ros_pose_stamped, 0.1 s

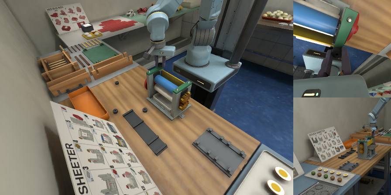R 425 12 195, -1 1 -100, 52 -85 -2, 23. Base. Camera 816 449 539, -41 -58 -70, -78 62 -6
pose: {position: {x: 0.4250, y: 0.0123, z: 0.1953}, orientation: {x: -0.962, y: -0.273, z: 0.003, w: 0.007}}
gripper: {position: 0.0231}
base: {forward: 0.0000, left: 0.0000, turn_left: 0.000}

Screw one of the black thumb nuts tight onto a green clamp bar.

pose: {position: {x: 0.4230, y: 0.0123, z: 0.1963}, orientation: {x: -0.990, y: -0.140, z: 0.005, w: 0.013}}
gripper: {position: 0.0000}
base: {forward: 0.0000, left: 0.0002, turn_left: 0.000}
